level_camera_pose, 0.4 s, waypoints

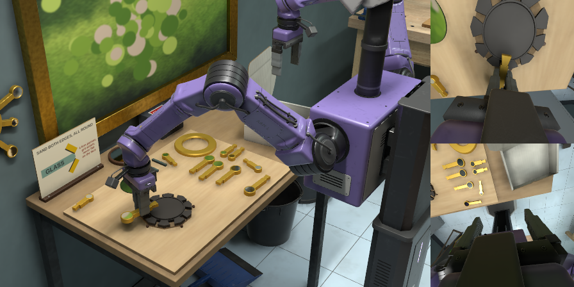R 210 701 1616, 0 100 0, 62 0 78, 94. L -207 971 1268, 1 100 0, 60 0 -80, 15. Base. Camera 1035, 0 52 86, 100 1 0
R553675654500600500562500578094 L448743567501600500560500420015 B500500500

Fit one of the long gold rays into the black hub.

L443748564501600500558499419000
